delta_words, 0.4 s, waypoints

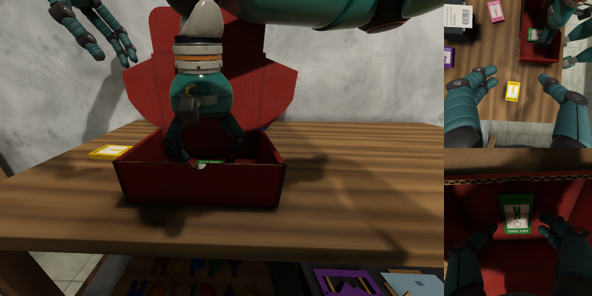R -29 135 247, 0 99 16, -100 0 3, 69, tips 0 -43 146, 12 42 147, -12 42 147. L -202 -41 330, 43 90 -1, -2 0 -100, 69, tips 0 44 146, 12 -42 147, -12 -42 147. Base. Head -24 25. Camera 178, 0 42 91, 100 0 0

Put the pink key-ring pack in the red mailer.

R right 73 up 95 away 7 tipnear 2 ccw 9 tipleft 4 open 52t500473500i500527499m500528499 L right 0 open 1t500500500i500500500m500500500 B500500500
